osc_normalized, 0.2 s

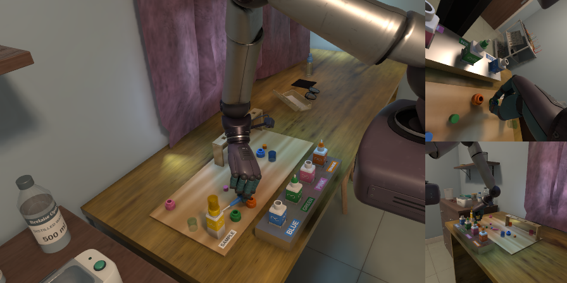R 413 91 56, 15 24 -96, -85 53 1, 0, tips 15 36 125, 16 58 126, 6 44 69, -10 40 61, -21 40 55. Base. Camera 61 619 635, 53 -65 -54, -81 -58 -9

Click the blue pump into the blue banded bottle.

[-0.148, 0.031, 0.244, -0.323, 0.260, -0.192, 1.00, 0.000, 0.000, 0.000, 0.000, 0.000, 0.000, 0.000, 0.000, 0.000, 0.001, 0.006, -0.008, 0.000, 0.000, 0.000, 0.000, 0.000, 0.000]
